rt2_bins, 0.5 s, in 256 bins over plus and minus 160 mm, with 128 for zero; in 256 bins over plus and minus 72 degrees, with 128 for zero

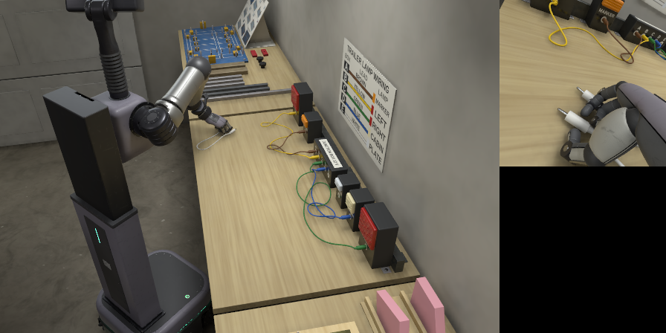R 519 -3 818, 38 8 -92, 20 -98 0, 12, tips 15 22 91, 15 56 92, 5 36 62, -9 34 55. Base. Camera -680 -1213 1845, 61 54 -59, 65 -76 -4

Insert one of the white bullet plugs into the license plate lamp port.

0 128 128 128 128 128 128 251 128 131 128 129 122 128 128 128 128 128 128 128 128 128 128
